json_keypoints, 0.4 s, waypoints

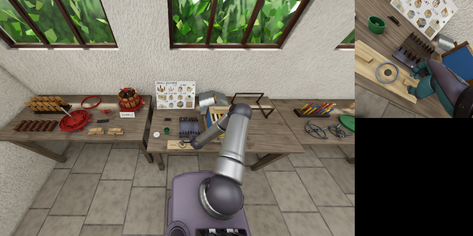R 482 32 817, 0 -1 -100, 100 -1 0, 26, tips 15 26 124, 24 67 125, 6 68 125, -10 40 66, -22 39 59. Base. Head 0 52. Camera 18 153 1760, 61 0 -79, 0 -100 0
{"arm": {"points": [482.8, 33.1, 936.8, 459.1, 32.3, 816.9, 505.3, 32.0, 816.7], "thumb": [15.0, 26.4, 123.9], "index": [23.8, 67.4, 125.3], "middle": [6.1, 67.7, 125.2], "ring": [-10.1, 40.1, 65.9], "little": [-21.6, 39.2, 59.4]}, "base": [0.0, 0.0, 0.000], "head": [0.000, 0.908]}

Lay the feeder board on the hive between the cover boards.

{"arm": {"points": [482.6, 32.9, 905.2, 459.8, 33.3, 785.1, 505.9, 32.9, 785.2], "thumb": [14.2, 26.7, 124.0], "index": [23.8, 67.4, 125.2], "middle": [6.1, 67.8, 125.2], "ring": [-10.1, 40.0, 65.5], "little": [-21.4, 39.3, 59.4]}, "base": [0.1, 0.0, 0.000]}
